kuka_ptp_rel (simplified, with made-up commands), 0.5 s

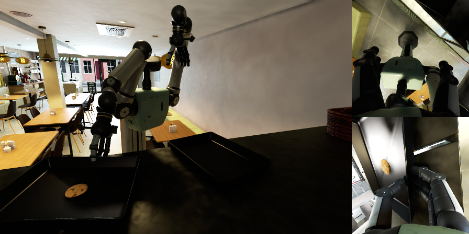R joints 162 -18 121 142 21 4 8, 354 -530 34, 34 -48 -81, -56 59 -58, 0, tips 0 -9 145, 23 8 146, 0 8 146, -23 8 146. L joints 168 3 -124 66 30 113 -7, 335 -35 392, 0 0 -100, 0 -100 0, 126, tips 0 76 145, 23 -74 147, 0 -74 147, -23 -74 147. Torso joints 922. Camera 916 -780 362, -59 76 -28, 78 62 3

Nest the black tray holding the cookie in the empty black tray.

R: PTP_REL {A1 2.81, A2 -0.06, A3 1.07, A4 -0.96, A5 -1.91, A6 2.67, A7 -0.32}
L: PTP_REL {A1 0.11, A2 0.09, A3 -0.03, A4 0.22, A5 0.06, A6 -0.11, A7 0.06}
